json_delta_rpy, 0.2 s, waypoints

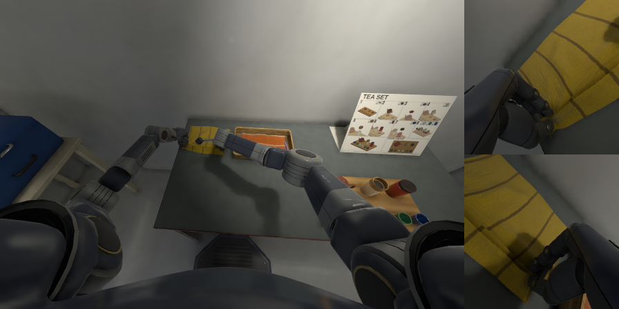R 605 85 22, 1 -2 -100, 99 13 1, 1, tips 16 29 124, 24 45 124, 7 45 125, -10 41 57, -22 41 52. L 617 289 20, 3 1 -100, -97 24 -2, 0, tips 15 -33 123, 22 -48 124, 5 -45 124, -10 -40 62, -21 -39 56. Base. Head 3 56. Camera 103 4 695, 56 3 -83, 5 -100 0

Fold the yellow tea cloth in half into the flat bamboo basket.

{"right": {"position": {"x": 4.7, "y": -0.1, "z": 27.5}, "rotation": {"roll": 0.0, "pitch": 0.4, "yaw": 0.0}, "grip": 0.00, "thumb": {"thumb_x": 0.5, "thumb_y": 20.4, "thumb_z": -6.3}, "index": {"index_x": -3.7, "index_y": -8.0, "index_z": -3.7}, "middle": {"middle_x": -2.0, "middle_y": -8.3, "middle_z": -4.5}, "ring": {"ring_x": -1.0, "ring_y": 0.6, "ring_z": -0.7}, "little": {"little_x": 0.0, "little_y": 1.0, "little_z": -1.0}}, "left": {"position": {"x": 4.0, "y": -0.2, "z": 28.1}, "rotation": {"roll": 0.0, "pitch": 0.3, "yaw": 0.0}, "thumb": {"thumb_x": 1.8, "thumb_y": -18.4, "thumb_z": -6.7}, "index": {"index_x": -2.0, "index_y": 9.0, "index_z": -4.0}, "middle": {"middle_x": 0.3, "middle_y": 8.1, "middle_z": -5.0}, "ring": {"ring_x": 0.1, "ring_y": -0.8, "ring_z": -4.5}, "little": {"little_x": 0.0, "little_y": -0.5, "little_z": -3.3}}, "base": {"forward": 0.0, "left": -0.3, "turn_left": 0.0}, "head": {"pan": -0.7, "tilt": 0.0}}
